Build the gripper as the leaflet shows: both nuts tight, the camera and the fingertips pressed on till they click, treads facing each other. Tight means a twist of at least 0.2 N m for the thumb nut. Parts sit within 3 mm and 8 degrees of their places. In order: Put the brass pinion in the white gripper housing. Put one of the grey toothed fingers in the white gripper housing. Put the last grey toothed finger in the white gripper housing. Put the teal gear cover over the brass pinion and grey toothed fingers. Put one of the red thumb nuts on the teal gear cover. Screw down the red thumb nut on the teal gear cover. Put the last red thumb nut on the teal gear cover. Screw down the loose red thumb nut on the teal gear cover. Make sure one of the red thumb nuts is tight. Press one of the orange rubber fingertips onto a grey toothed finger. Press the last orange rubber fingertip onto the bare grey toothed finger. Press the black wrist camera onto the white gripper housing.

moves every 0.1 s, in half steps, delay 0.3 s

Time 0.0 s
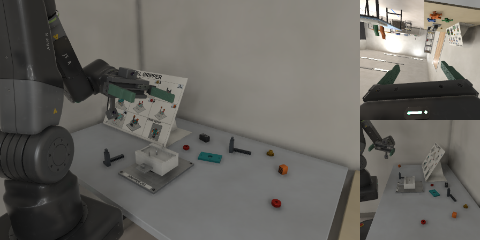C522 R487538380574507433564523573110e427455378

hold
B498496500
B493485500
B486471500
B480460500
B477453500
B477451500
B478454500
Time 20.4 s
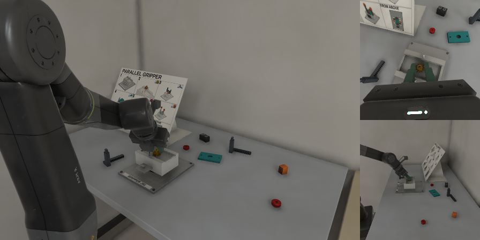C522 R481599436514579560597503474023e448505326

R592488543500508500500
R592494543499508499500
R592496543500510497500
R591498542500510497500
R593500541499508499500
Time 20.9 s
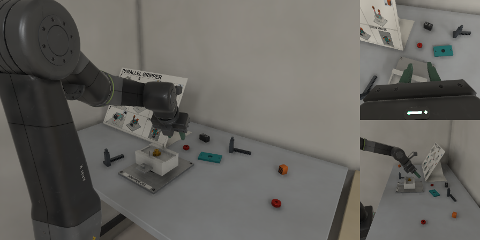C522 R503592446518579559595502468038e452505341

R593502541499508499500
R591506542501508499500
R591510542501508499500
R590512540499508499500
R579516537499508499500
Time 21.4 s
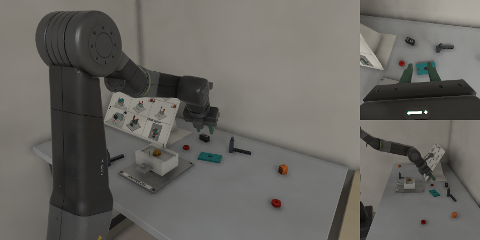C522 R526592457523579556592501461038e461508356

R565522531501508499500
R544524519
R525520510501502499500
R508510503
hold
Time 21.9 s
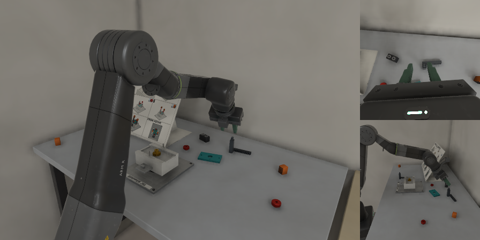C522 R549596467527580554589501455038e474516372

R499500499
hold
R499502499
R497514497
R497530497499500499500
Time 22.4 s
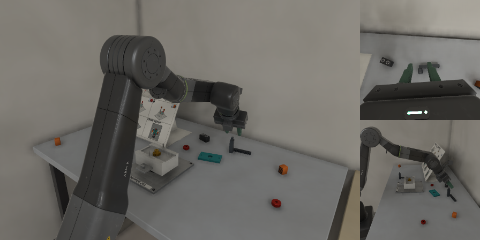C522 R553600469528579554589500454038e477518375

R497542500
R497546500
R499536499
R497524497
R497512497
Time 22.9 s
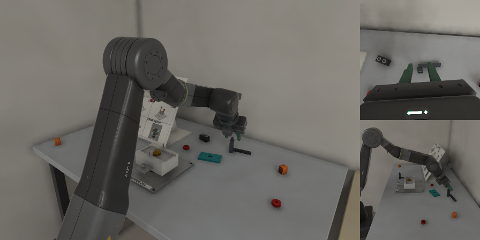C522 R553606469528579554589500454038e478519377

R499502499
hold
R499496499500500500462
hold
hold
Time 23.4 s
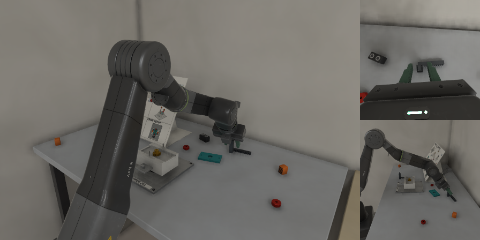C522 R552612469528579554589500454038e479520379

hold
hold
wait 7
R488476495
R472454490500502500500
R450440483500504500500
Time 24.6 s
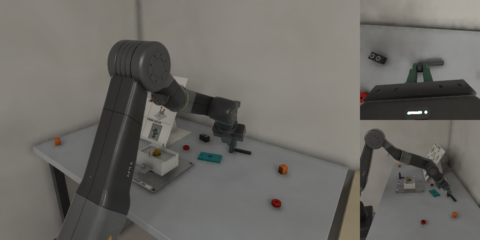C522 R552612469528579554589500454013e479520379

R432436478500504500500
R421438472500506500500
R415446471500506500500
R414452473500504500500
R412456471500504500500
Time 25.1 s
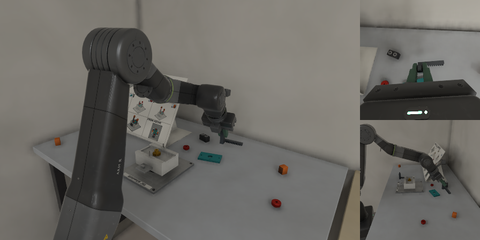C522 R540598465530579553587500451013e470514371

R410460468500506500500
R408464469500506500500
R405468469501506501500
R405472469501506501500
R404478468499506501500
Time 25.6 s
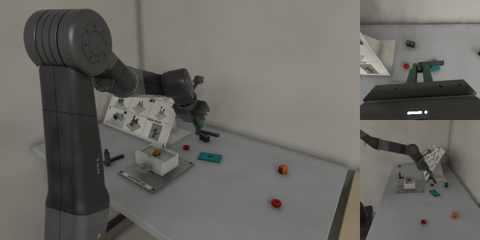C522 R515586457533579551584499446013e456507353

R404486468499506501500
R405498469500504500500
R407512471501504501500
R422532476500504503500
R443548481499504501500
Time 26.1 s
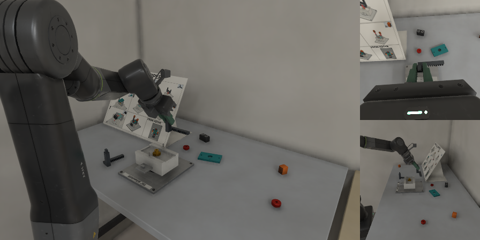C522 R486581447537579549581499441013e449505334

R467548490
R486538496
R499520499
R501506499
hold
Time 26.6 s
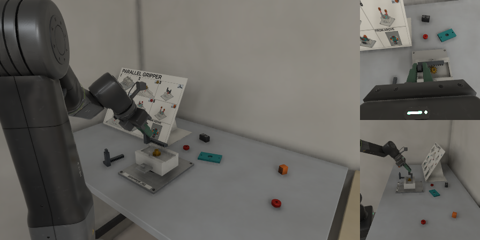C522 R473590443538579548579500438013e449505332

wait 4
R501500501
hold
hold
hold
R501500499
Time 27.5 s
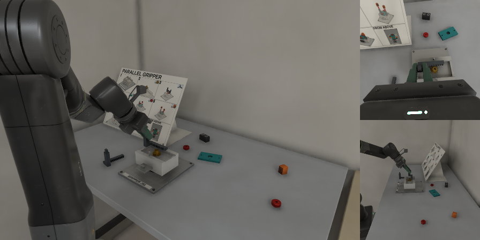C522 R473592443537579548579500439013e449505334

R501504499500502500500
R500506500
R500508500
R500510497
R500510497
R500508500
R500508500
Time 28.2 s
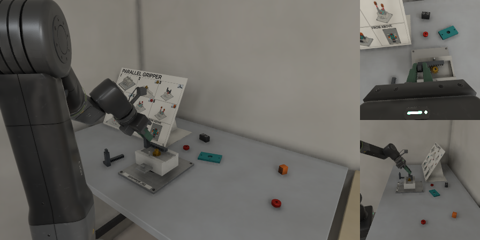C522 R473594443538579548578500438013e449505335

R500508500
R500510500
R501506499
R501502499
hold
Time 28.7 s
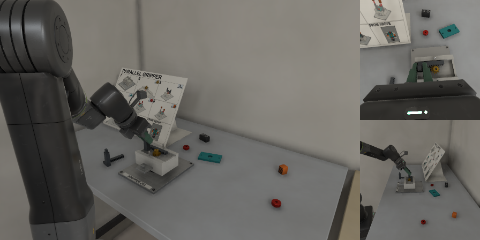C522 R473597443538579548578500438013e448505337

hold
R499500499500500500515
R499500499500500500509
hold
hold
hold
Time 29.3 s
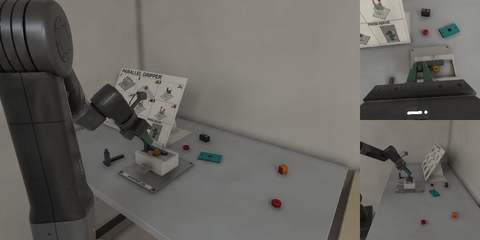C522 R473597443538579548578500438013e448505337

hold
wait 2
R500476500
R500450500
R496426498
R486418499499502501500
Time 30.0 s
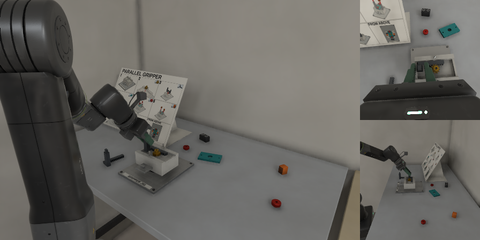C522 R473597443538579548578500438022e448505337

R456438499497508503500
R424470499497510503518
R409504498497510503500
R409528498496512504500
R414548499496512504500
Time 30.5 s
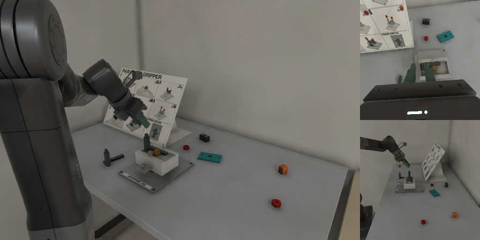C522 R468580443538580546577500436022e450505330

R421558498496510504500
R436562498496508504500
R453562499498506504500
R473552500500504503500
R489536499499502501500
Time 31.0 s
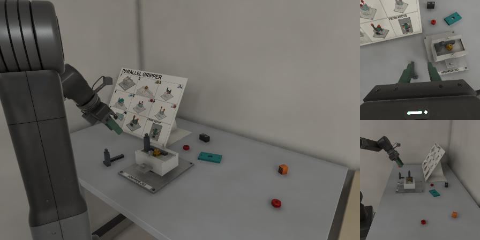C522 R444587443540583539570500428040e445505339

R497518497
hold
hold
hold
R501516499
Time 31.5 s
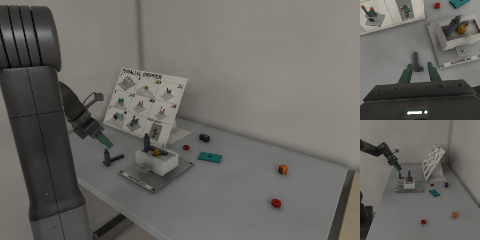C522 R437599443541584536567500426040e441506347

R501534499
R500544497
R500546497
R501538499
R501524499
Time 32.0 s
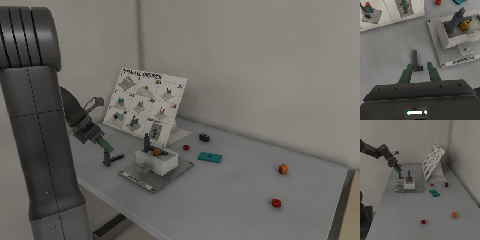C522 R437604443540584536567500426040e440506349

R501512499
hold
hold
R500498497501500501466
hold
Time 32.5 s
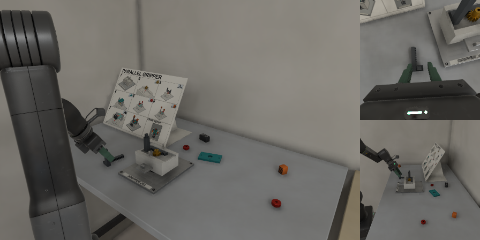C522 R437612443540584536567500426040e437507353

hold
hold
hold
hold
hold
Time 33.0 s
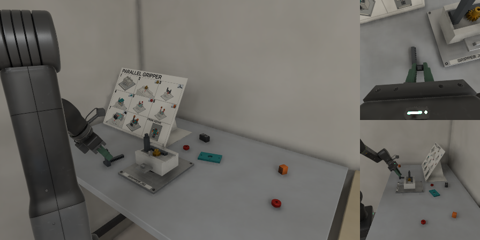C522 R437612442540584537567500426017e437507353

hold
R501476499497492500500
R503448497494482500500
R510422491493476501500
R515410484492470500500
R520414477492466500500
R524428473493466501500
R528442472493466504500
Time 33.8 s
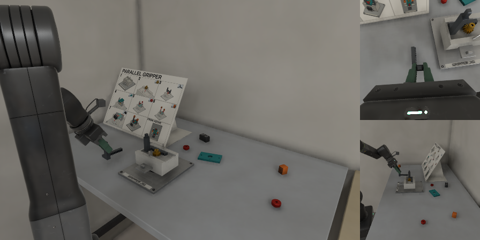C522 R437602442535585538575498434016e442506345

R531452472493464504500
R534462472494464503500
R537470472496466504500
R540478475497466505500
R542484478497466505500
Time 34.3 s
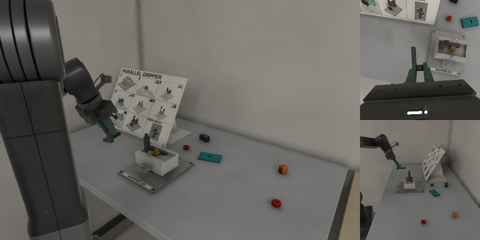C522 R444583434520589541593496463016e452505325

R544490480498466504500
R543496483498464504500
R543498485500464506500
R544502490503466506500
R547506493503466506500
